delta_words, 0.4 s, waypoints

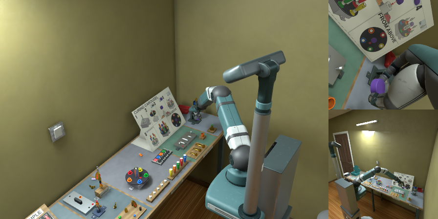R 175 1153 1825, 32 90 28, -65 0 76, 14, tips 15 27 124, 15 66 125, 7 44 63. Base. Camera 1317, -2 51 86, 100 4 0

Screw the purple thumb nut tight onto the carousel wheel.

R left 100 up 15 near 111 ccw 10 close 14t501513497i502488497m500500500 B500500500
